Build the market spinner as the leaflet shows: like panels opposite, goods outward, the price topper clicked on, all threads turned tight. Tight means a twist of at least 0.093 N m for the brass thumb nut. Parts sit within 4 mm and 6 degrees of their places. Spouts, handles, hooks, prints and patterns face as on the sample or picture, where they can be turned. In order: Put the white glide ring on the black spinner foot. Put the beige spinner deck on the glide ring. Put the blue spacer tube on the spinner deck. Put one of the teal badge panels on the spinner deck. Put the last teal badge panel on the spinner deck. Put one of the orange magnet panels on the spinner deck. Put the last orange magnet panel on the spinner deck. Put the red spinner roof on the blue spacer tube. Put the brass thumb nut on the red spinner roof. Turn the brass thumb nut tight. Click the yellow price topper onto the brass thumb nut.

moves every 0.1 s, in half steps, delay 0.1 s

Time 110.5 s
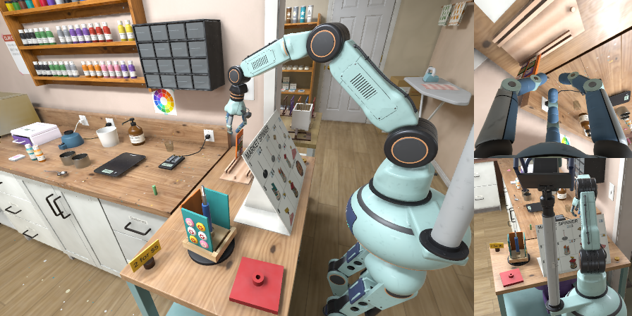C529 R498598494485598511401485493024t500480647i517510646m483510647e573509434

R513510555487534489500
R513510555488536492500
R515510556490536493500
R514510553492534494500
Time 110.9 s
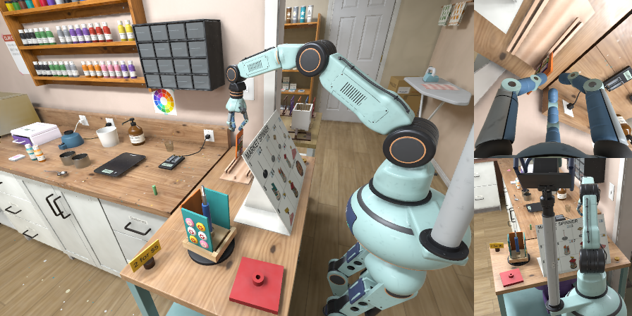C529 R501600506493600504402493520024t500480647i517510646m483510647e569520444

R513510546495528497500
R508506535498522499500
R505502518
R502502505500504500500
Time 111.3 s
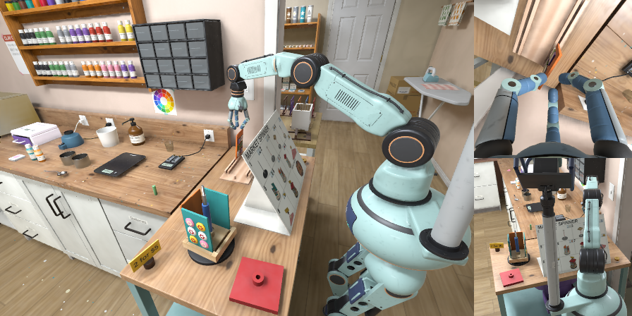C529 R504602515496600502408496539024t500480647i517510646m483510647e567530452

hold
hold
R503508499501498503500
R506518496503498504500
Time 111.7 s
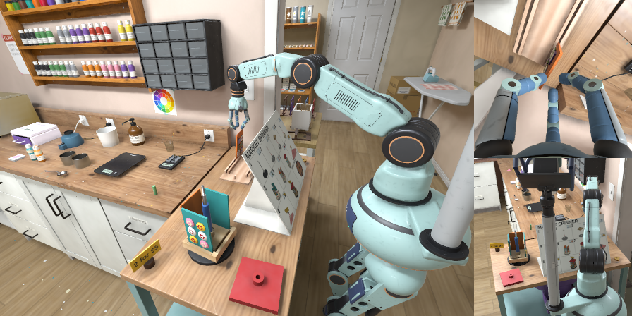C529 R504602515496600502408496539024t500480647i517510646m483510647e567531452

R506530496502500505500
R504538497502500505500
R501534498
R500522500
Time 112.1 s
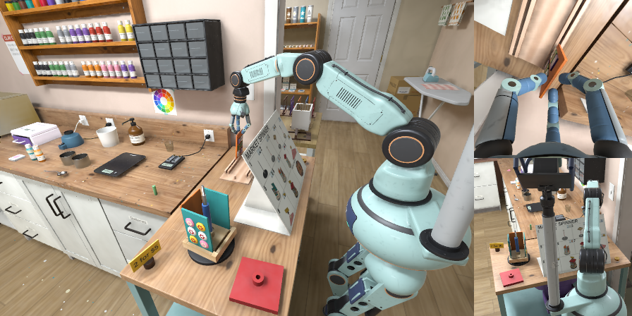C529 R505609515493600503408492539024t500480647i517510646m483510647e569528451

R500512500
hold
hold
Rt500506499i496498500m505497499
hold
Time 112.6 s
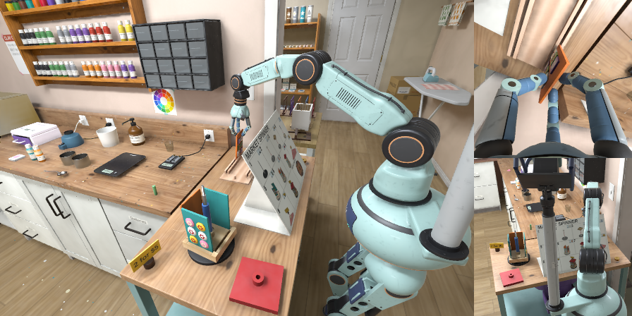C529 R505611515493600503408492539024t500480647i517510646m483510647e568528451

Rt500506500i496498500m505497500
Rt500504500i496498500m504498500
Rt500504500i496498500m504498500
Rt500501500i496497500m505497500
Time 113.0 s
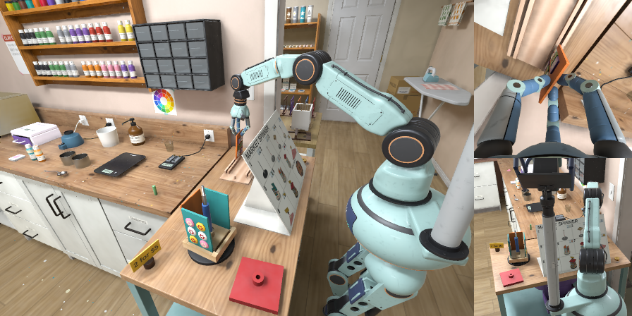C529 R505611515493600503408492539012t500487647i513507647m488507647e568528451

Ri500499500m505497500
Rm505496500
Ri499499499m504497499
Rt500508496i491495495m509494494
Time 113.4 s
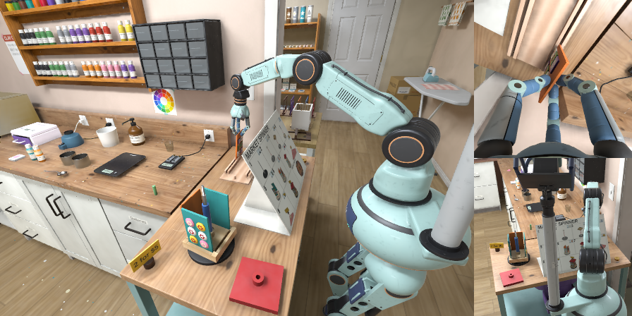C529 R505611515493600503408492539009t500487647i511507647m492506648e568528451

Rt500514493i483490490m515490488
Rt500518490i480488487m519487484
Ri484489489m517488487
hold
Rm516488487
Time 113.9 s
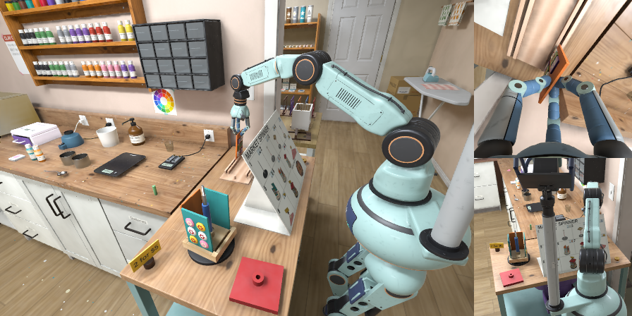C529 R505611515493600503408492539002t500488646i506505645m495505646e568528451

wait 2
R500488500
R501472498
R502452492
R501436485m515487488
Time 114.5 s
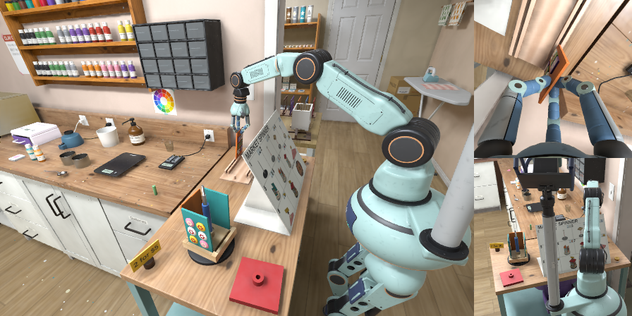C529 R505607514493600503408492539002t500488646i506505645m495505646e569527451

R497424465
R492418443
R488424428499500497500
R484430417i486488490
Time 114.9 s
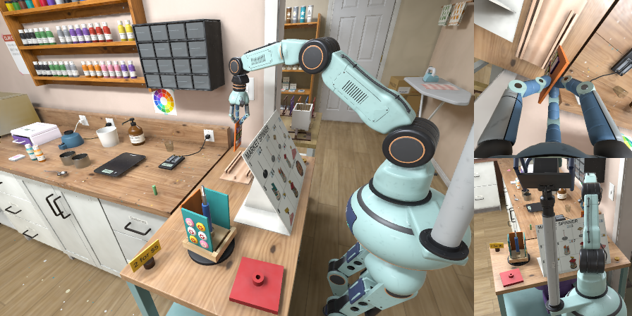C529 R504591505492600503408492539002t500488646i506505645m495505646e571518445

R483438412
R485444411498502499500
R484448408
R483454405499502497500
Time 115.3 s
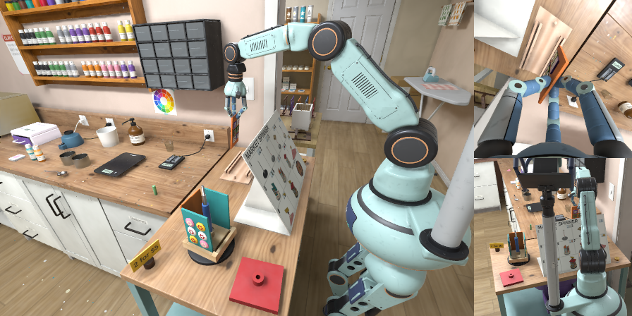C529 R500577486494600503408493539002t500488646i507504645m495505646e573508433

R482458403i486488489m514486488
R483460401496500498500
R486460400496500498500
R485464402497502496500
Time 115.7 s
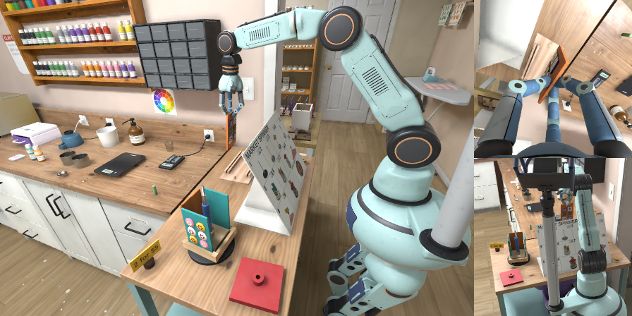C529 R497568465495600502409494540002t500488646i506504645m495504646e576501422

R487466398
R487470398
R490470395498502499500
R490474395497502496500
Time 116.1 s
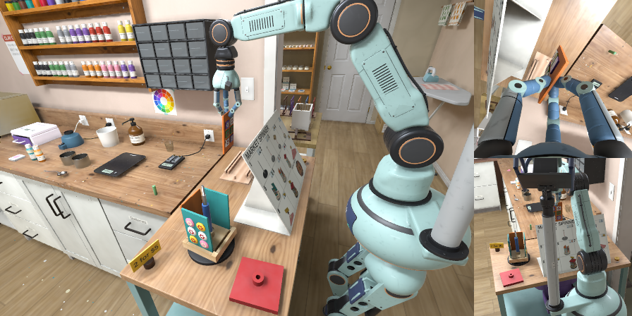C529 R494561442496600502409496541002t500488646i506504645m495504646e578496413

R490478395497502496500m513486489
R491482394
R497484392496502498500
R499488391497502496500t499518490i487488490
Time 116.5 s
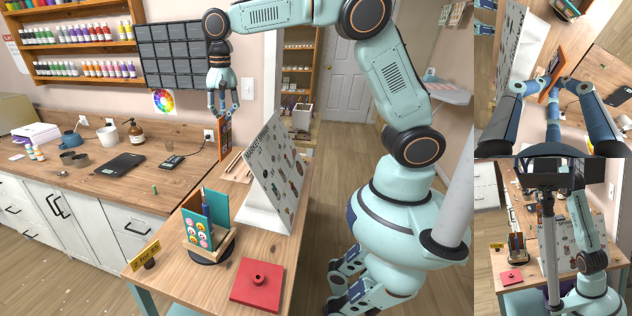C529 R492557419498600501409498542002t500488646i506504645m495504646e579494405

R499496395499502497500
R500504394499502497500
R506516394496504498500
R508528400496504498500
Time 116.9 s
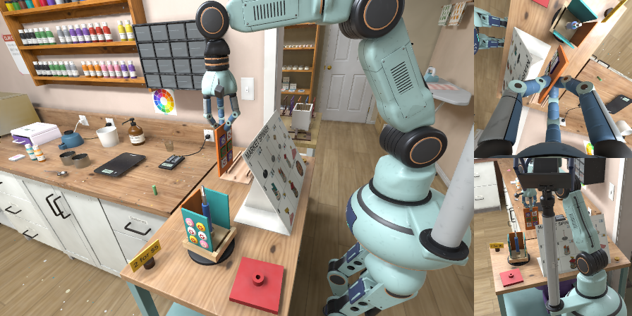C529 R492556396500600501410500544002t500488646i506504645m495504646e579493397

R512546410497504496500
R511564421497504496500
R504582436498504499500
R497592452498504499500
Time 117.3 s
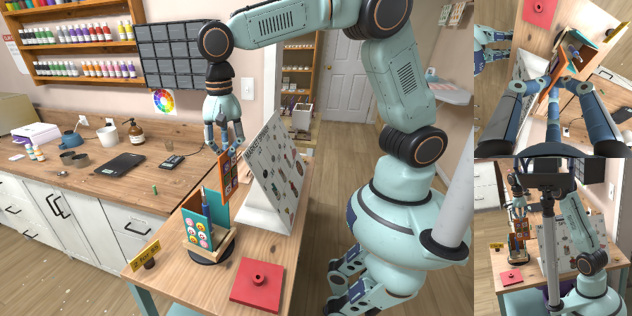C529 R494568377502600499412502547002t500488646i506504645m495504646e579494391

R487600467498504499500
R476600480498504499500
R473588487
R472576493t499518489i488488490m512485489
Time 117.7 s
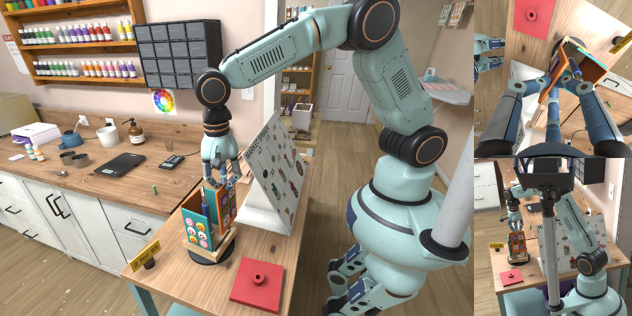C529 R491589370503600499413503550002t500488646i506504645m495504646e572499387

R479550497
R487532498
R496516500t500516491i483490488m518489486
R497504501
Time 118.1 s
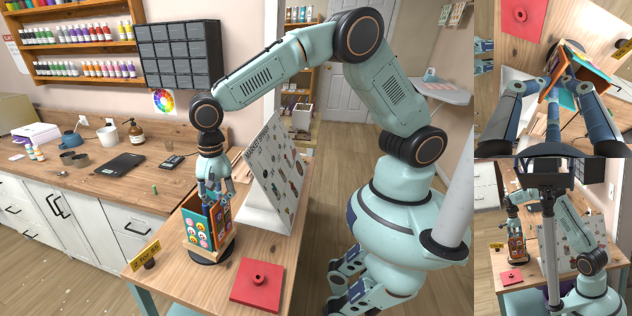C529 R487600369503600499413503550002t500488646i506504645m495504646e565504386

hold
hold
R500500500
R497502501502500501500
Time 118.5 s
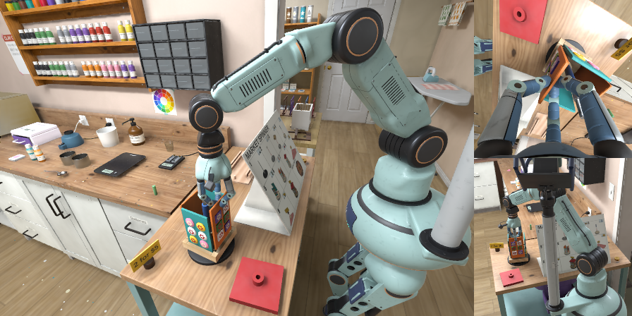C529 R487600370503600498413503550002t500488646i506504645m495505646e565505386

R496504503
R496508503
R499510502
R500510500
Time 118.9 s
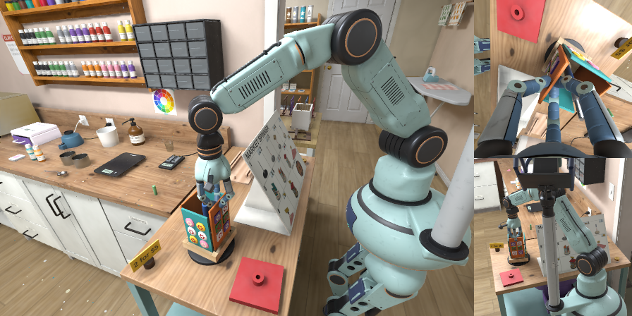C529 R486601370502600499413502550002t500488646i506504645m495505646e564505386

R500510500
R500510500
R500510500
R501508498
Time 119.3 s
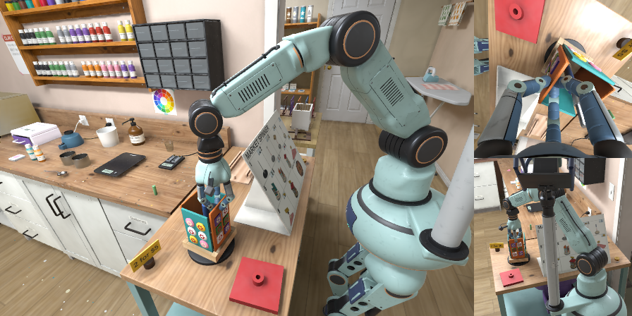C529 R486603370503600499413503550002t500488646i506504645m495505646e563506386

R501508498m517488487
R502508501
R502508501
R500506500
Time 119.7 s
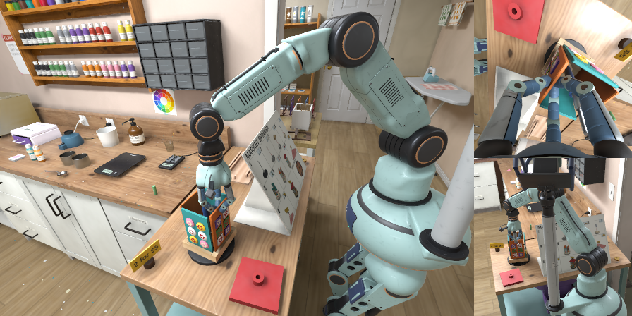C529 R486605370502600499413503550002t500488646i506505645m495504646e563506385

R500506500
hold
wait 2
Rt500508496i491495495m509493494
Rt500501500i499500500m501500500
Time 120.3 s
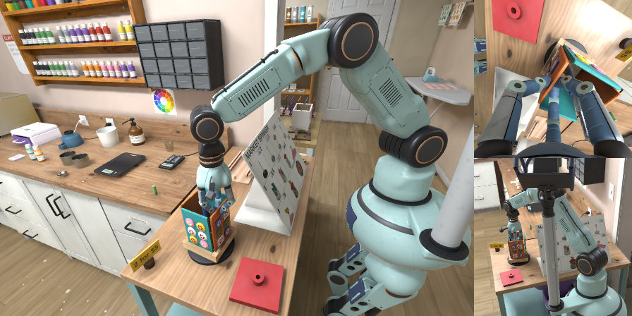C529 R486606370502600499413503550002t500488646i506505645m495504646e563507385

Rt500498500i502501500m498501500
Rt500496500i504502500m497502500
Rt500493499i507503500m492504499
Rt500493500i507503501m492504500
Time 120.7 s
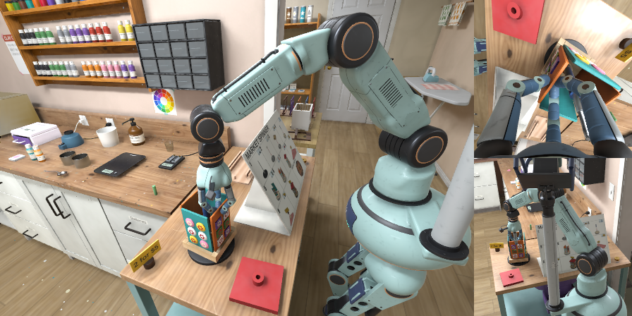C529 R486606370502600499413503550007t500485647i508506645m493506646e563507385

Rt500498500m493503501
Ri503501501
Ri502501501m497500501
hold
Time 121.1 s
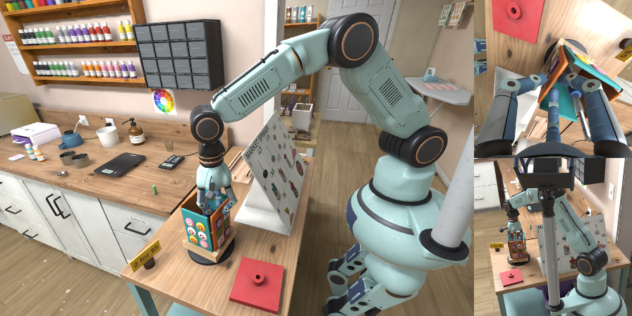C529 R486606370502600499413503550021t500481646i515509646m485510647e563507385

Rm499500500
hold
Ri501500500
R500494500
R500484500
R504470497501500503500
R507460495500500504500
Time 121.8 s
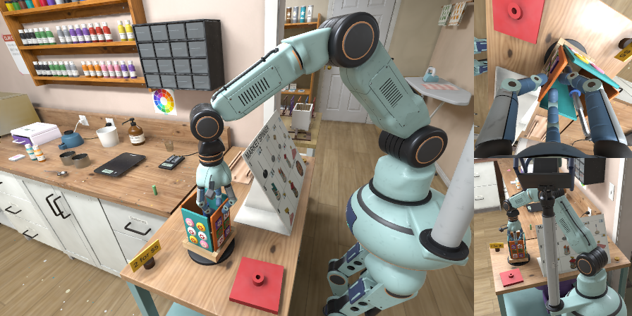C529 R486605370502600499413502550022t500481647i516509647m484509647e563506385

R514466489498502513500
R523482480496506522500
R532502471494510526500
R536520466493512523500
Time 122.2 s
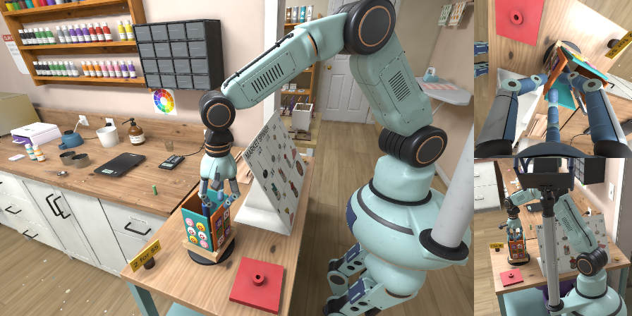C529 R489598367492600498414495551022t500481647i517509647m484510647e571499386

R540540459493512514500t500489500i510506500m490506500
R542560454493514505500
R542572449494516499500t500491500
R541576447495516497500
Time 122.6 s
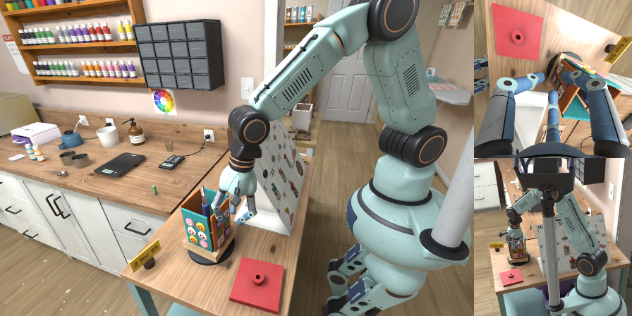C529 R497606358480598495421487560037t500473647i523513647m477513647e578495384

R539574450497516492500
R535570455501514485500
R529566458504514478500
R524556463507512477500
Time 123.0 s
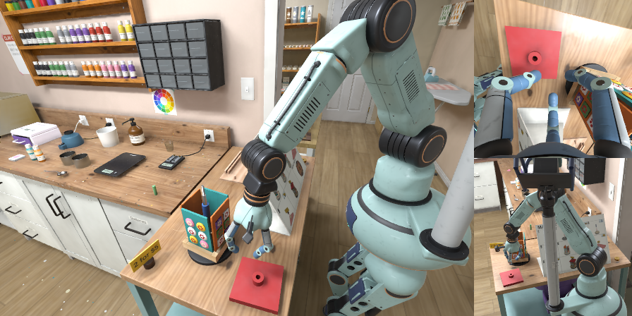C529 R506623348486599495428493569045t500470647i526515647m474515647e572500376

R521546470505510480500
R514532480503506488500
R510518489
R504506495501502498500
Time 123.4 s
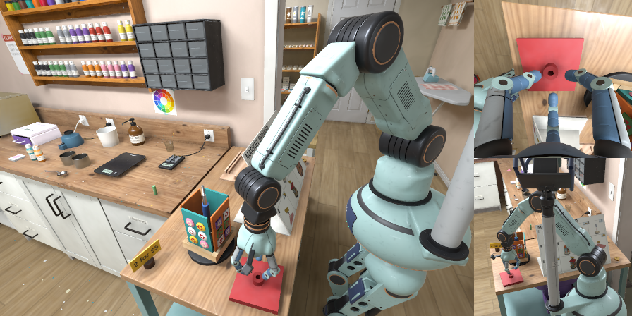C529 R511633341499600500433500574045t500470647i527515647m474515647e565508370

hold
hold
R499508502
R499518502
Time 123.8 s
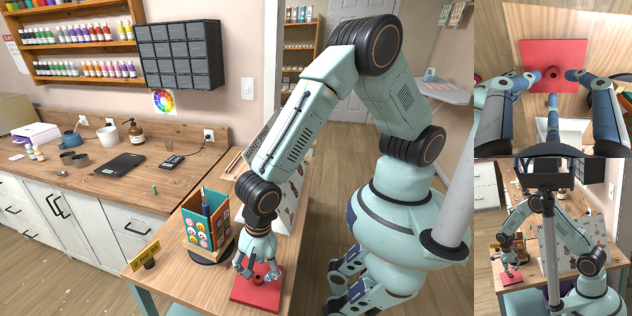C529 R511634341500600500434500575045t500470647i527515647m474515647e565509369

R500530500
R500534500
R500532500
R500522500
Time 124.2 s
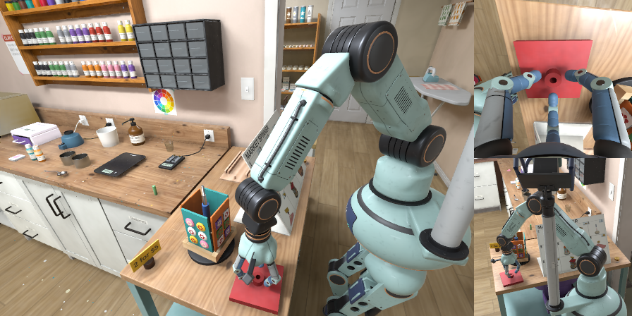C529 R511639341500600500434500575045t500470647i527515647m474515647e562511368

R500510500
R500504500
hold
Rt500505500i495497500m505497500
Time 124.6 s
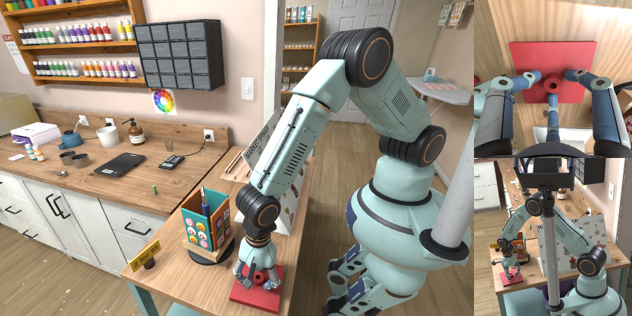C529 R511642341500600500434500575045t500470647i527515647m474515647e561513367

hold
Rt500505500i495497500
Rt500505500i495497500m505497500
Rt500505500i495497500m505497500
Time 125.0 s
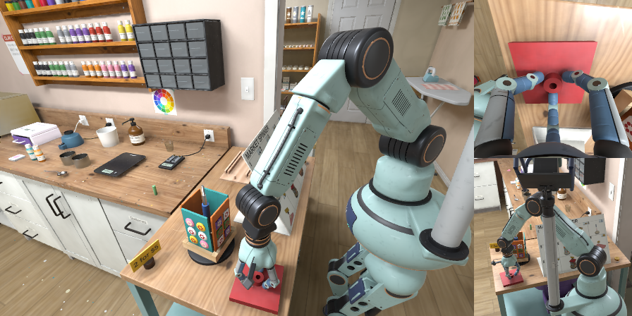C529 R511642341500600500434500575034t500475647i522512647m478513647e561513367

Rt500505500i495497500m505497500
Rt500505500i495497500m505497500
Rt500504498i494497497m506497497
Rt500510495i487493493m513492493
Rt500515492i480489488m520488488
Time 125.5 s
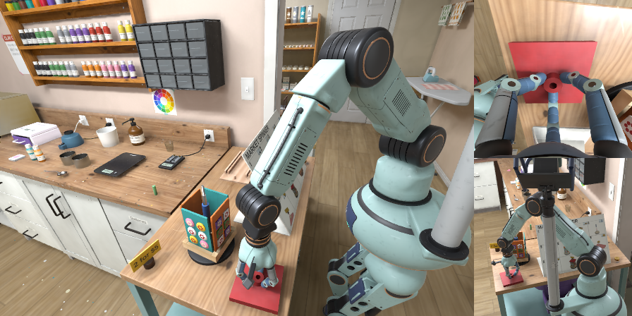C529 R511642341500600500434500575026t500479647i518510647m482511647e561513367

Rt500516492i480488487m520488487
Ri480488488m520489488
Rt500515493
hold
hold
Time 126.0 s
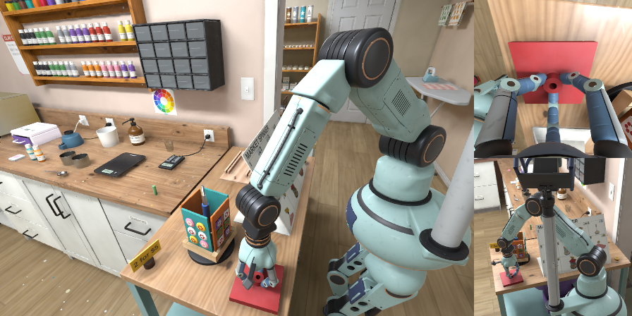C529 R511642341500600500434500575024t500480646i517510646m483510646e561513367

R500486500
R499470502
R497446505
R494424508500502500500
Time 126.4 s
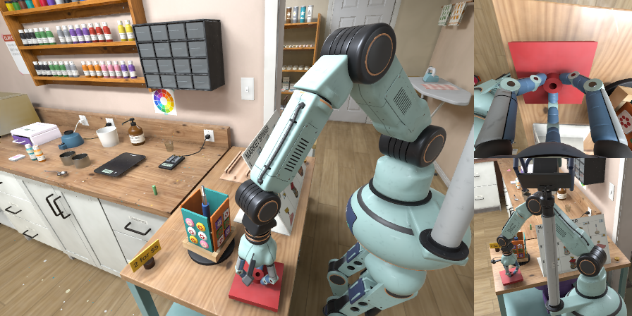C529 R511638341500600500434500575024t500480646i517510646m483510646e562512368

R489406513500504500500
R484398519500506500500
R482396524500508500500
R481400526500508500500
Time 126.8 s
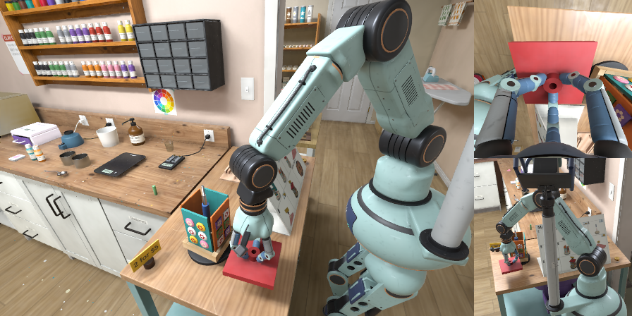C529 R508618344500600500436500577024t500480646i517510646m483510646e570503373

R475400528500508500500
R472404531501508498500
R463406535501508498500
R456412541500508500500
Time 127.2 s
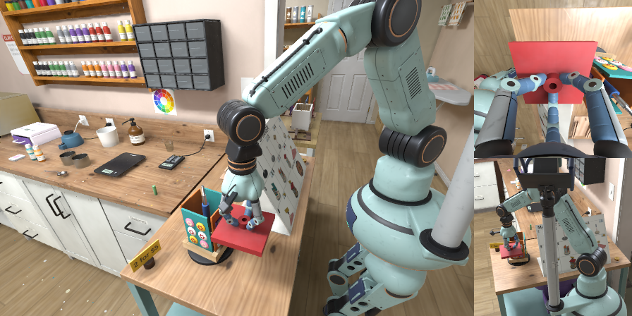C529 R503596351500600500441500581024t500480646i517510646m483510646e576497379

R449420546500508500500
R444430551500508500500
R436450558500506500500
R429468564502506501500
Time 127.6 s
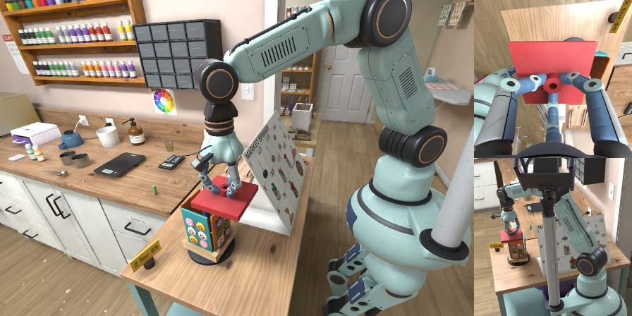C529 R492580361500600499446500584024t500480646i517510646m483510646e575497383

R432492563502506501500
R442508552500506500500
R460512536
R476510522
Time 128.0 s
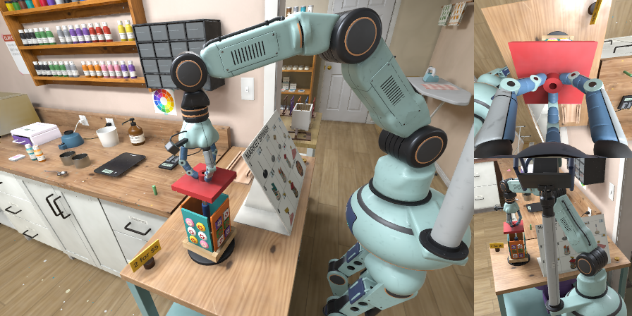C529 R478579374501600499449501586024t500480646i517510646m483510646e565505387

R491504509
R498500504
hold
hold
R500500500
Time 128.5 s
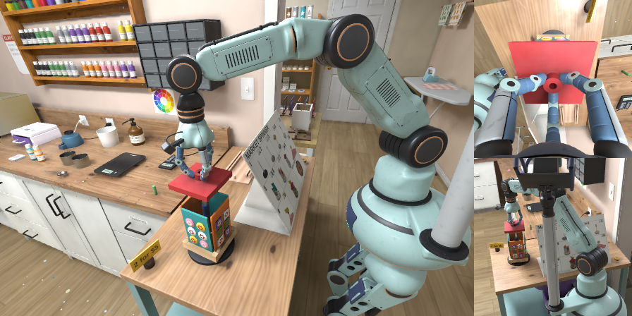C529 R476580376500600500449500586024t500480646i517510646m483510646e562507388

R500502500
R500506500
R501508498
R501510498
R500510500
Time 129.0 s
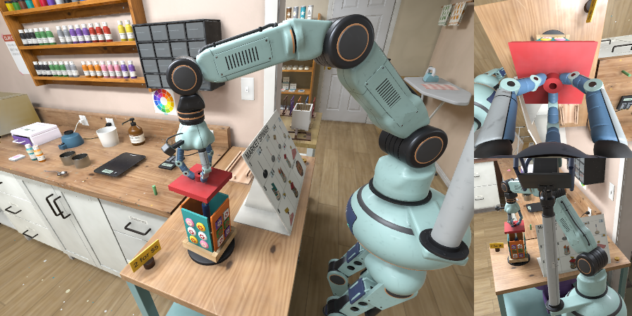C529 R476581376500600500449500586024t500480646i517510646m483510646e562507388

R502510501
R502510501i481487489m519489489
R500510500
R500510500
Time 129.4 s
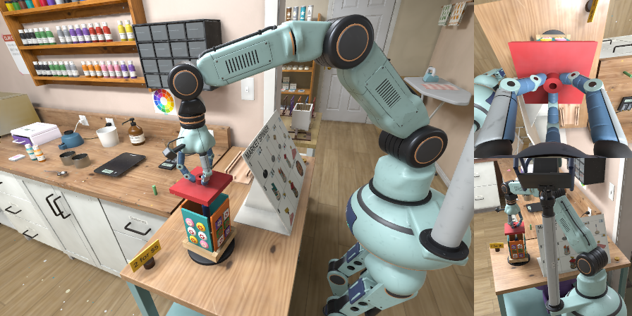C529 R476583376500600500449500586024t500480646i517510646m483510646e562507388

R500510500
R500510500
R500510500
R500510500
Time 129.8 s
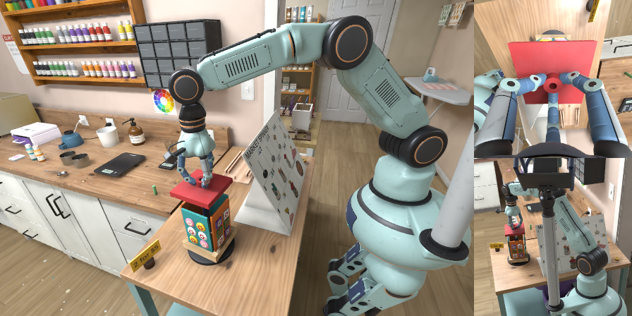C529 R476586376500600500449500586024t500480646i517509646m483510646e561508388

R500510500
R500510500
R500510500
R500510500
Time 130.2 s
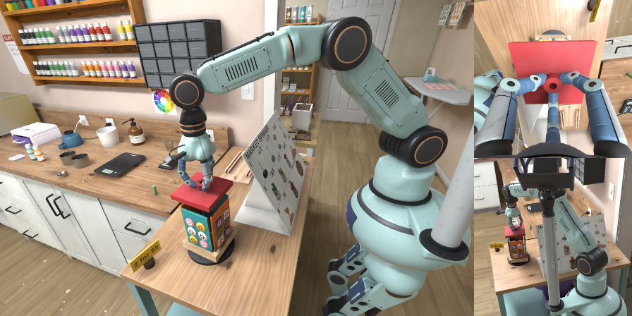C529 R476588376500600500449500586024t500480646i517509646m483510646e561508388

R502508501
R502508501
R500508500
R500510500
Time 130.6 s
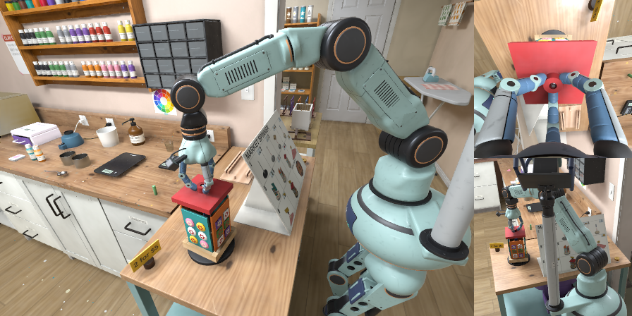C529 R476590376500600500449500586024t500480646i517509646m483510646e561508388

R500510500
R498510499
R500510500
R500510500
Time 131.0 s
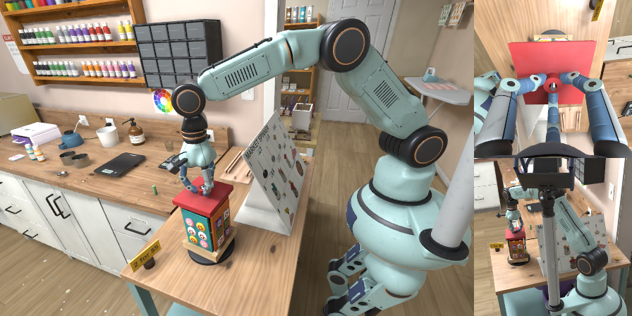C529 R476593376500600500449500586024t500480646i517510646m483510646e560509388

R501508498
R501506498
R498506499
hold
